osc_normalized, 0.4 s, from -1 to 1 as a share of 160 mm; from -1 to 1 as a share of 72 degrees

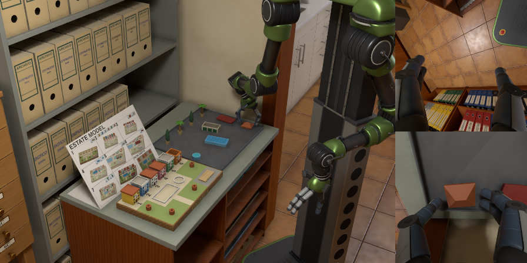R -58 -573 820, 0 0 -100, 59 -81 0, 71, tips 0 -45 145, 12 44 147, -12 44 147. L 235 215 923, 43 0 -90, -90 1 -43, 126, tips 0 75 145, 12 -74 147, -12 -74 147. Base. Camera 1261 1211 2095, -42 -74 -52, -87 49 0

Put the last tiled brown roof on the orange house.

[0.004, 0.002, -0.061, 0.000, 0.000, 0.000, -0.14, 0.000, 0.000, 0.000, 0.000, 0.000, 0.000, 0.000, 0.000, 0.000, 0.000, 0.000, 0.000, 0.000, 0.000, 0.000, -1.00, 0.000, 0.000, 0.000, 0.000, 0.000, 0.000, 0.000, 0.000, 0.000, 0.000, 0.000, 0.000]
